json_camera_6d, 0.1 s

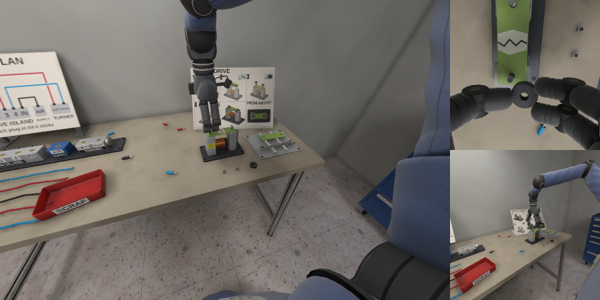R -60 -86 544, 0 76 65, 30 62 -73, 19, tips 0 -24 158, 15 19 160, -15 18 160. Base. Head -14 40. Camera 433, 0 -76 -65
{"arm": {"position": [-0.060, -0.086, 0.544], "rotation": [0.955, -0.192, 0.224, 0.295, 0.620, -0.727], "gripper": 0.019, "thumb": [0.000, -0.024, 0.158], "index": [0.015, 0.019, 0.160], "middle": [-0.015, 0.018, 0.160]}, "base": [0.000, 0.000, 0.000], "head": [-0.246, 0.697]}

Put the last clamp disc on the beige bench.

{"arm": {"position": [-0.063, -0.056, 0.508], "rotation": [0.955, -0.192, 0.224, 0.295, 0.623, -0.725], "gripper": 0.005, "thumb": [0.000, -0.021, 0.157], "index": [0.015, 0.015, 0.158], "middle": [-0.015, 0.014, 0.158]}, "base": [0.000, 0.000, 0.000], "head": [-0.245, 0.697]}
